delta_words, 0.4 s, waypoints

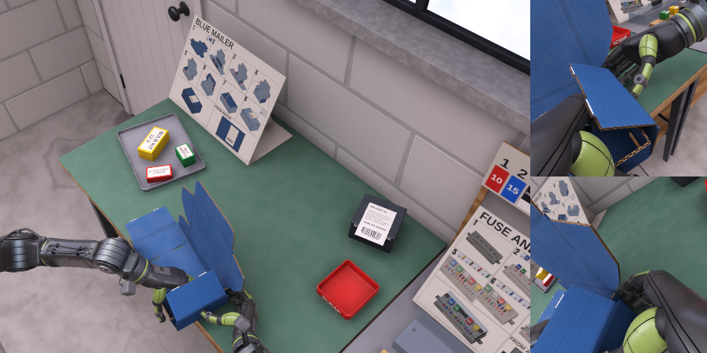R -111 1102 523, -77 35 54, 63 24 74, 76, tips 13 2 124, 22 91 125, 4 93 125, -12 89 121, -28 88 109. L -204 1129 512, 16 91 -39, -93 1 -36, 75, tips 15 -2 124, 21 -92 125, 4 -92 125, -12 -93 121, -28 -92 108. Base. Camera 2012, 0 77 64, 100 0 0

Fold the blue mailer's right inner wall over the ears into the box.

R left 1 tipaway 0 close 1t502500500i500497500m500500500r500500500l500500500 L right 2 down 5 away 7 tipaway 1 ccw 10 tipleft 1 close 1t501499501i500500500m500500500r500500500l500500500 B500500500
